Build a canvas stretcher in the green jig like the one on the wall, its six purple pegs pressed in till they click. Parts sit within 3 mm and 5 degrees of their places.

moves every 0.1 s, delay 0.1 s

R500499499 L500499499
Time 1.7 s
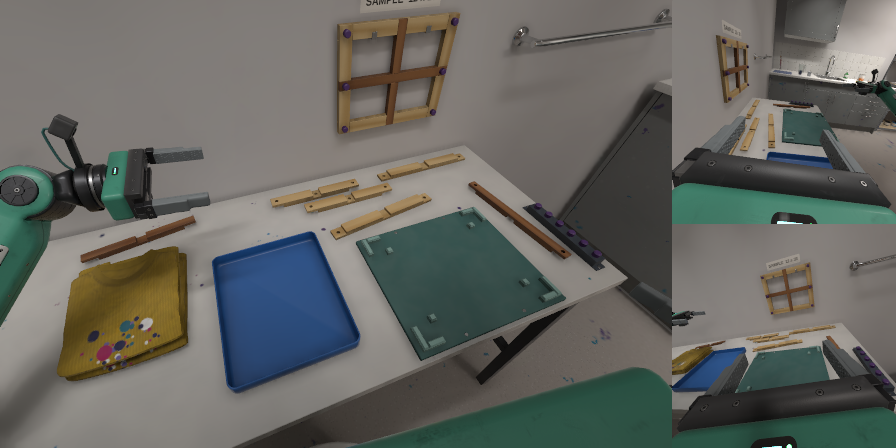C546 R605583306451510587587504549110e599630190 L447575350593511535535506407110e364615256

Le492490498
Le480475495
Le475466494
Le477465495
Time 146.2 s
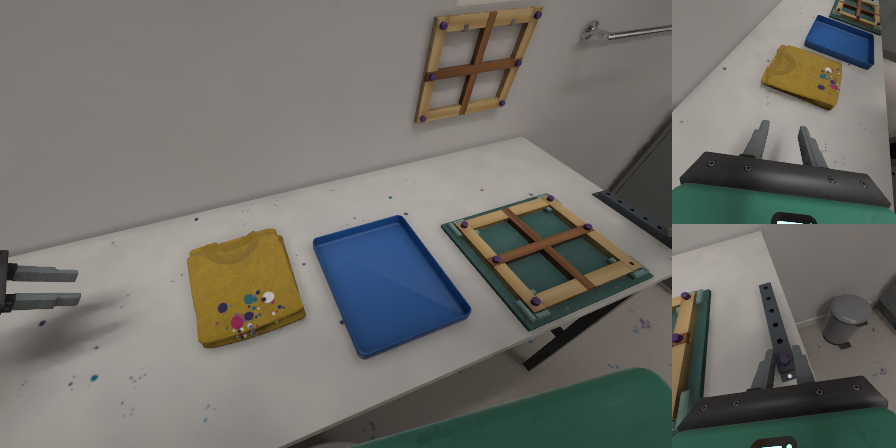C546 R704635370486567573598498521025e658563263 L393609318561568542556500417043e338562205

hold
R500499499500500500475
R500499499
hold
hold
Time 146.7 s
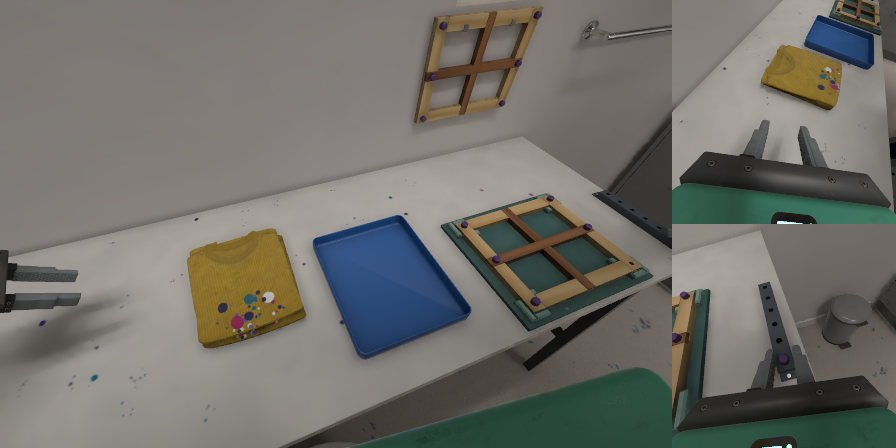C546 R705635370486567573598498521025e658563263 L393609318561568542556500417043e338562205

hold
hold
hold
hold
R499489499
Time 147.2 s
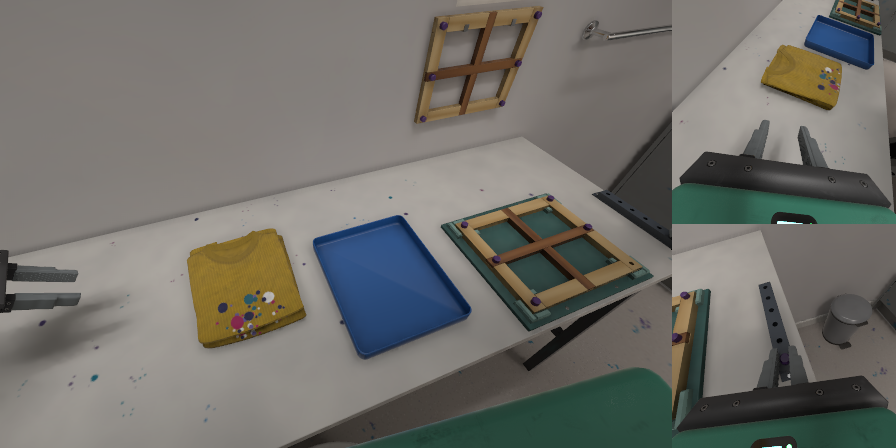C546 R704635370485567573598498521014e658563263 L393609318561568542556500417043e338562205

R500479497
R504474487
R506472476
R506468467
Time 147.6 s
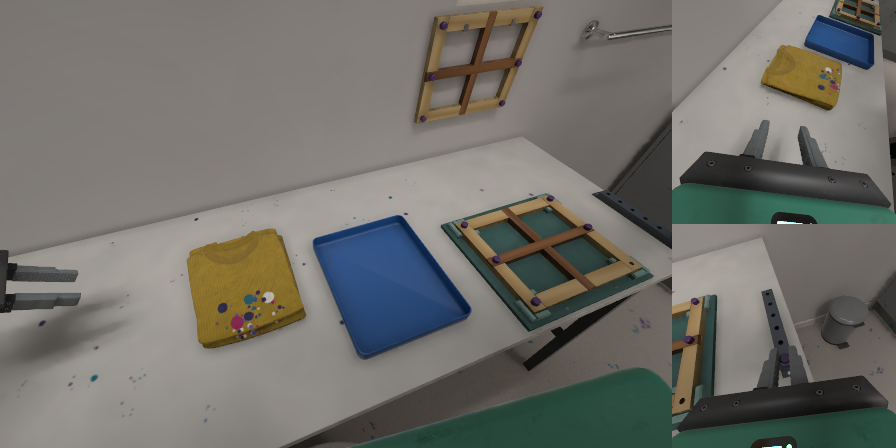C546 R706627366486567572598498521014e659563257 L393609318561568542556500417043e338562205

R500466464
R479475471
R458486481
R447493489
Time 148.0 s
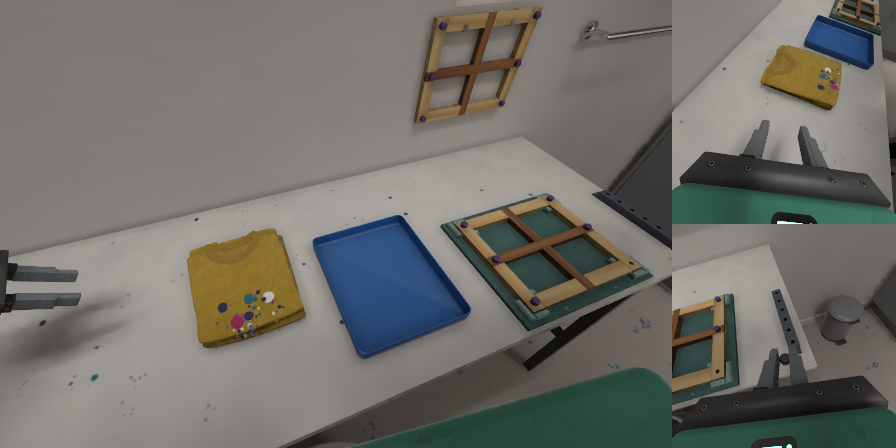C546 R700616354486567573598498521014e659562239 L393609318561568542556500417043e338562205

R444498493
R444501495
R446503495e496487483
R453512495e498493492
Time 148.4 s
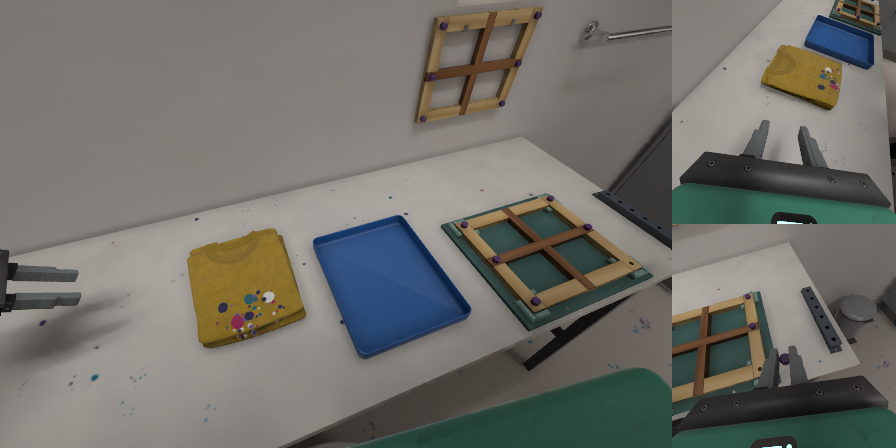C546 R677615351486567573598498521014e657556226 L393609318561568542556500417043e338562205

R464522496
R480524497
R492522498
R498515499
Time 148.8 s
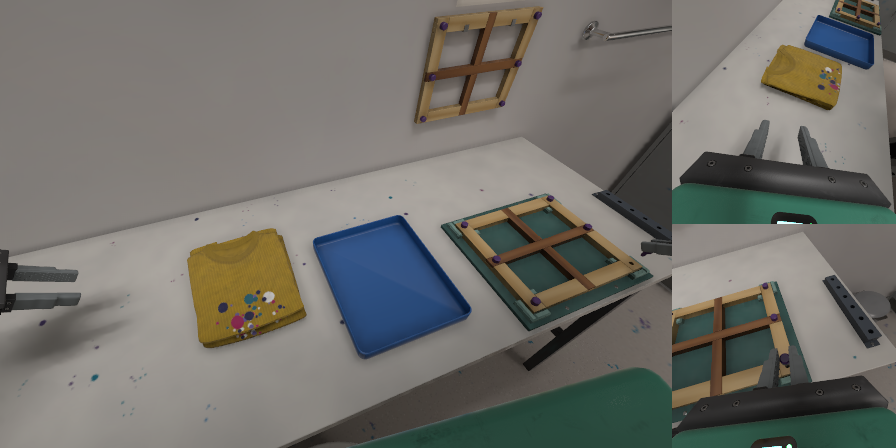C546 R664624350485567573598498521014e657553224 L393609318561568542556500417043e339562205

R500508499
R500503499
R500500499
hold
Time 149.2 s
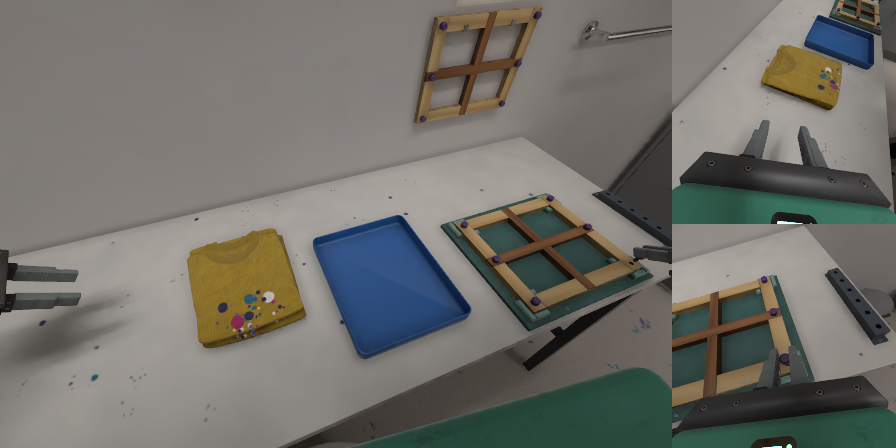C546 R664628350485567573598499521014e657555225 L393609318561568542556500417043e339562205

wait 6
R500504500
R500508501
R500508501
R500507500
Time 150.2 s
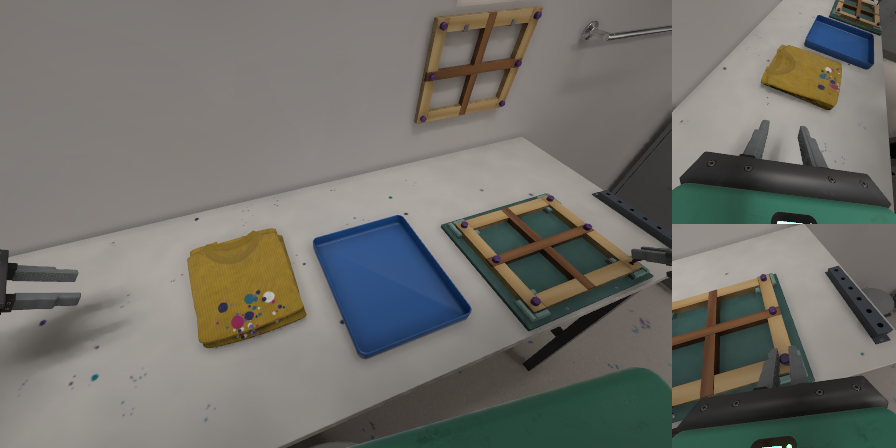C546 R664630350485567573598498521014e657556226 L393609318561568542556500417043e339562205

R500508499
R499510499
R500512499
R500513499
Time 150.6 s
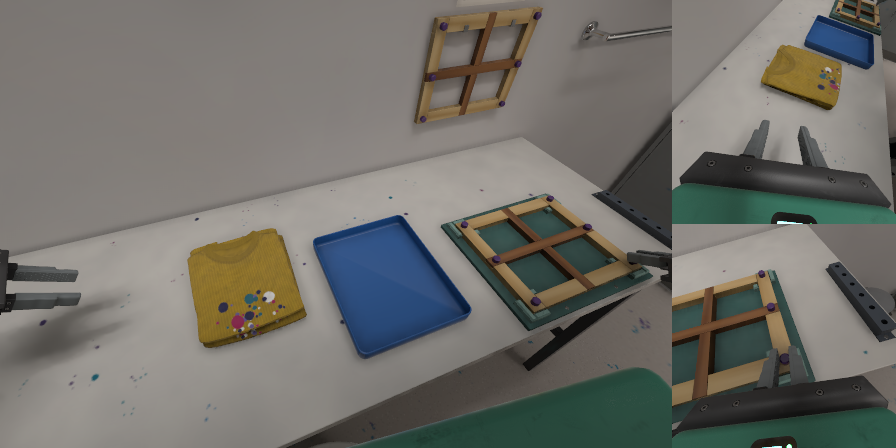C546 R664633351486566573598498521014e658557227 L393609318561568542556500417043e339562206

R500516499
R500516500
hold
hold
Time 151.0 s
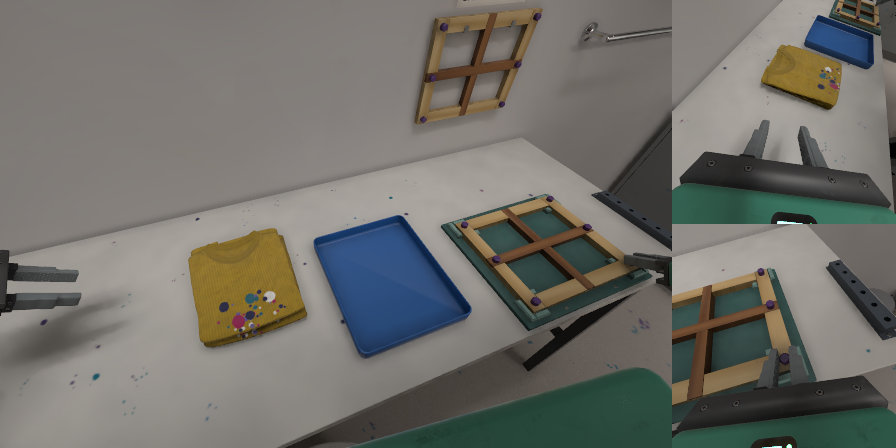C546 R664635351486565574598498521015e658559228 L394609319561568542556500417043e339562206

R500506500
R500501499
R500500500
hold
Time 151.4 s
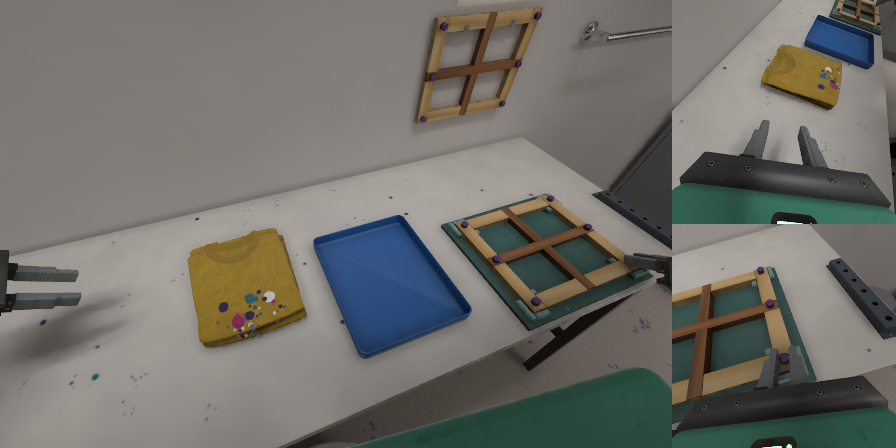C546 R664635350485566573598498521014e658558228 L393609318561568542556500417043e339562205

hold
hold
R500499500500500500511
R500498500
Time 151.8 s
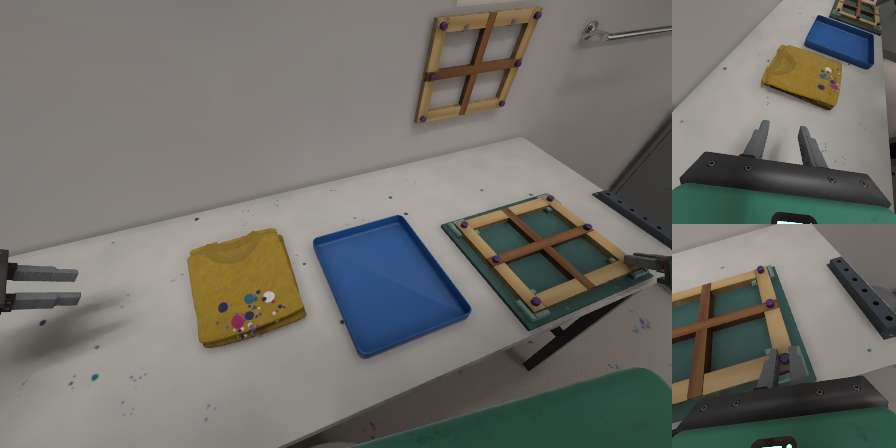C546 R664635350485567573598499521015e658557228 L393609318561568542556500417043e339562205

hold
hold
hold
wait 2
R499485499 L500500499500500500527
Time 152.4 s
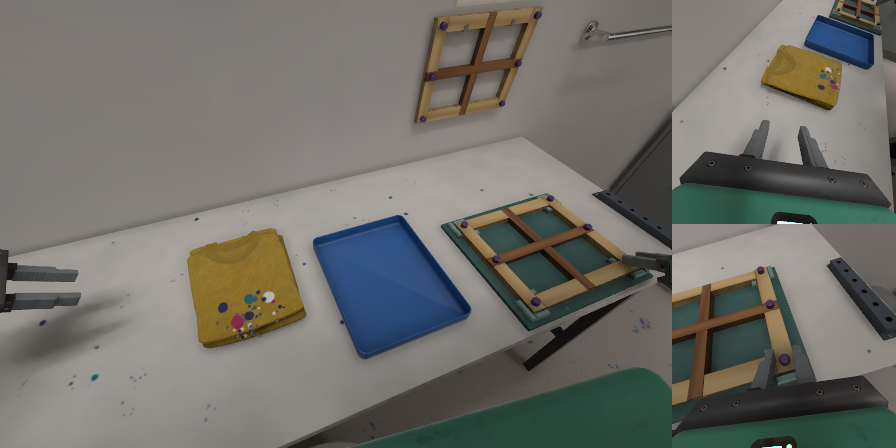C546 R664635350485567573598499521025e658557228 L393609318561568542556500417043e339562205

R497471498e498489492
R487463497e497483489
R475462498500500500540
R463469498500500500540 L499499499
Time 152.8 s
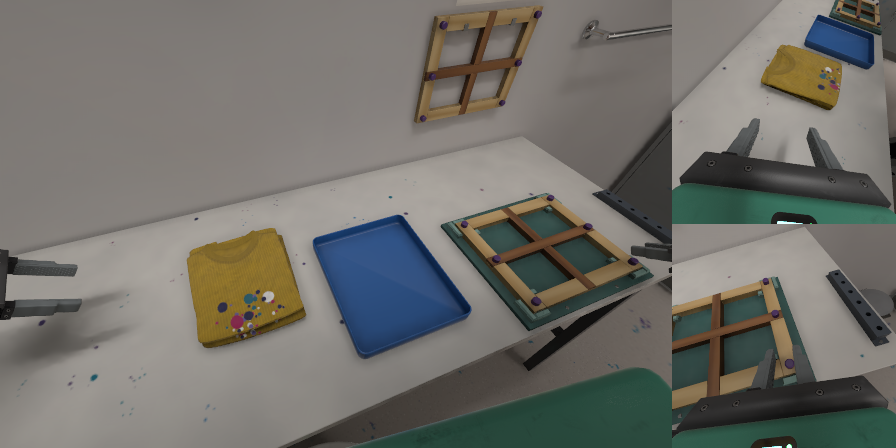C546 R661624350485567573598499521025e657552225 L393609318561568541556500417070e338562205

R454479498500500500532
R451485497
R450486497500500500500e493458516
R451487497e493465516
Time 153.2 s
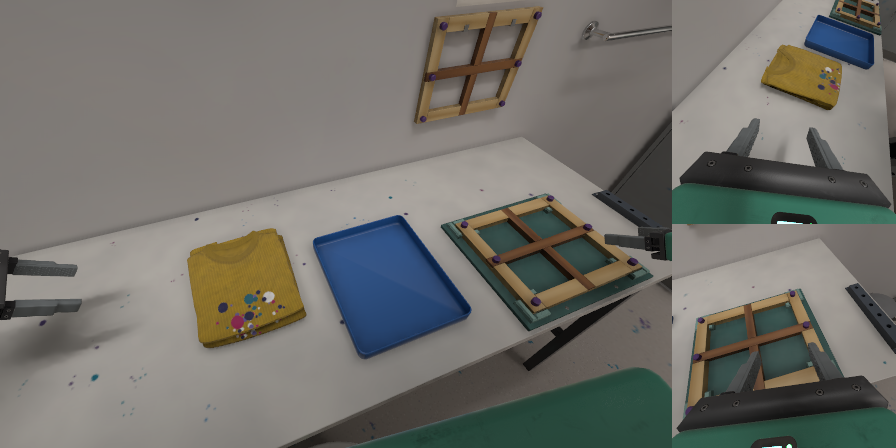C546 R643614350486567573598498521070e655536226 L393609318561568541556500417070e339562205

R452487497e498490507
R456487497
R460488498
R468491498
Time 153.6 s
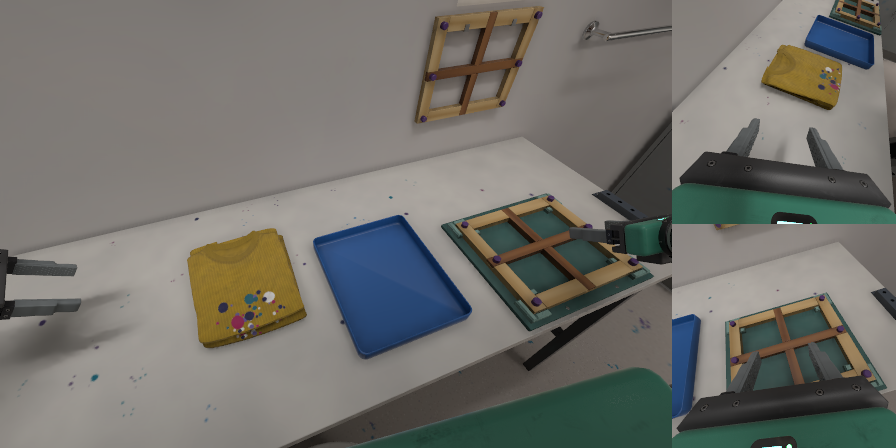C546 R622608349485567573598498521070e654530229 L393609318561568541556500417070e339562205

R477493499
R487496499
hold
hold
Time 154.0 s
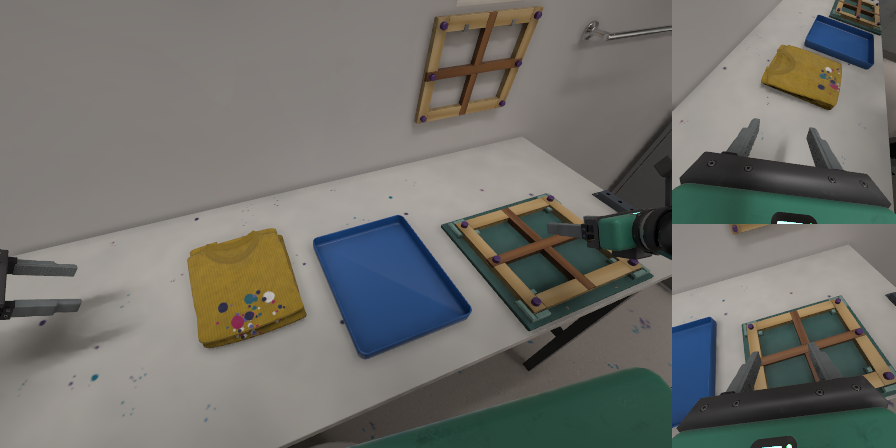C546 R611605349485567573598499521070e656536230 L393609318561568541556500417070e339562205

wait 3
R500500499
L499499499
hold
hold
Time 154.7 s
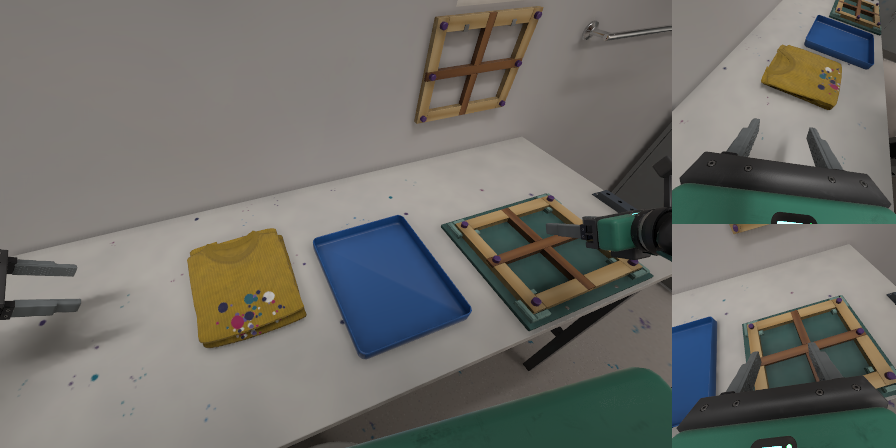C546 R611605349485567573598499521070e656536230 L393609318561568541556500417070e339562205

hold
hold
hold
hold
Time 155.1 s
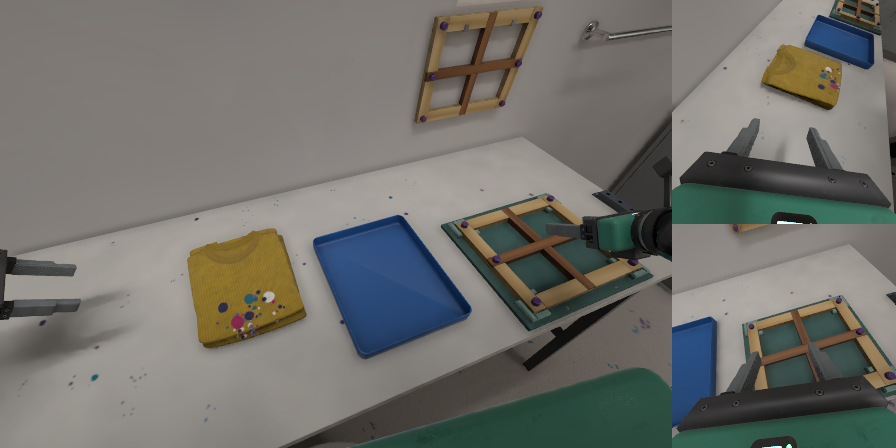C546 R611605349485567573598499521070e656536230 L393609318561568541556500417070e339562205

hold
hold
hold
hold
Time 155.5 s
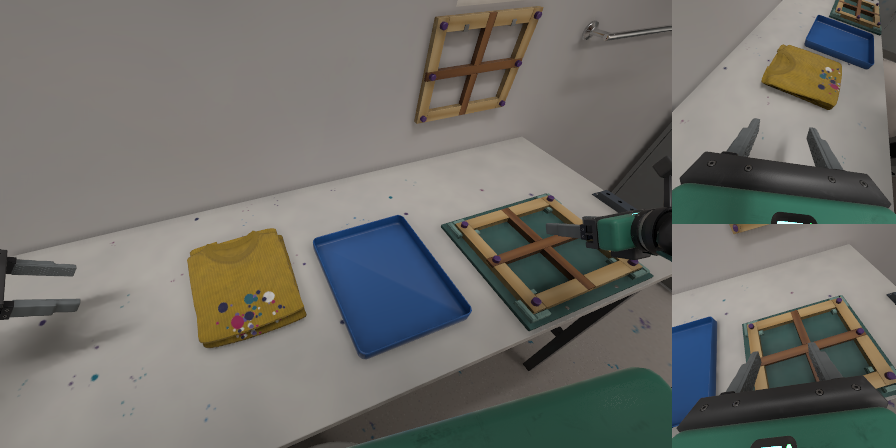C546 R611605349485567573598499521070e656536230 L393609318561568541556500417070e339562205

done
